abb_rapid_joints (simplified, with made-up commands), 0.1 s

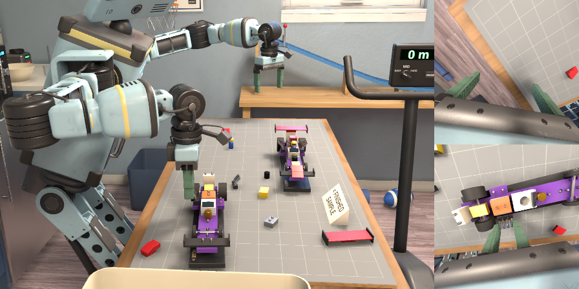R joints 112 104 -86 122 92 -92 21, 306 -512 80, 0 0 -100, -4 -100 0, 28. L joints 125 35 -96 72 -82 94 -17, 604 261 142, 0 0 -100, -80 -59 0, 110. Torso joints 436. Base. Camera 334 -1452 528, 4 94 -34, 100 -4 -1
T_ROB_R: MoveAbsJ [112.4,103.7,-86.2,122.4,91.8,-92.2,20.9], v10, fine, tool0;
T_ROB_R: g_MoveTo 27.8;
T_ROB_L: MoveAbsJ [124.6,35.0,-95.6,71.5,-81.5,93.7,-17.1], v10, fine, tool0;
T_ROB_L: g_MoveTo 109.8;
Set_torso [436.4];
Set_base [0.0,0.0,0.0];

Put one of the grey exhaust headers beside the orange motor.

T_ROB_R: MoveAbsJ [112.4,103.8,-86.3,122.4,91.8,-92.0,20.9], v10, fine, tool0;
T_ROB_R: g_MoveTo 37.8;
